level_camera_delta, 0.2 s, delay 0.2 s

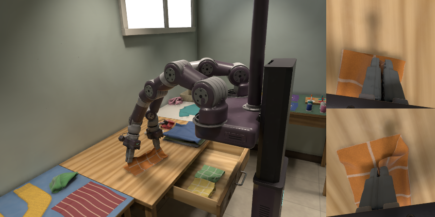R -80 637 1164, 7 99 7, 71 -1 -71, 3. L -233 642 1044, -24 94 -24, -70 0 71, 8. Base. Camera 1485, -2 32 95, 100 7 0

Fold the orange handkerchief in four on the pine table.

R491508510496501501497 L486519515500500499497 B500500500
